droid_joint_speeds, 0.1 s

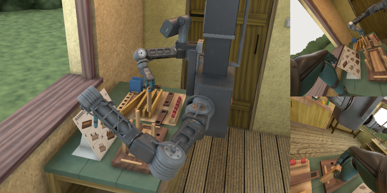R joints 93 70 -90 106 128 -97 -95, 398 -298 276, 1 -1 -100, -70 71 -1, 14, tips 15 30 124, 23 60 125, 5 59 125, -10 43 55. L joints 94 85 -71 107 128 -68 -37, 470 328 433, 13 -23 -97, -48 84 -26, 96, tips 15 12 123, 21 -106 124, 4 -106 125, -13 -107 122. Torso joints 397. Base. Camera -53 1332 1104, 25 -85 -46, -96 -28 0

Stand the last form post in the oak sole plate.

[0.20, -0.40, -0.29, 0.39, 0.03, -0.10, -0.44, 1.00, 0.000, 0.000, 0.000, 0.000, 0.000, 0.000, 0.000, 0.000, 0.000, 0.000, 0.000, 0.000, 0.00, -0.01, 0.00, -0.01, 0.00, 0.00, 0.00, 0.00, 0.000, 0.000, 0.000, 0.000, 0.000, 0.000, 0.000, 0.000, 0.000, 0.000, 0.000, 0.000, -0.001, 0.000, 0.000, 0.00]
